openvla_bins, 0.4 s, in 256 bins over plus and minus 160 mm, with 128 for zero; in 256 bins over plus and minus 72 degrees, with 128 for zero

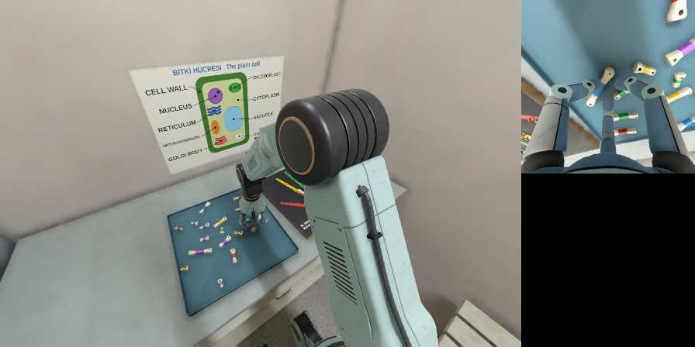R -30 190 716, 0 77 64, -92 -25 30, 24, tips 0 -20 147, 18 10 147, -17 10 146. Base. Camera 646, 0 -77 -64

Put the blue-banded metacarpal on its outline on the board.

128 129 129 128 128 128 47 128 126 128 130 129 128 127 129 127 128 128 128
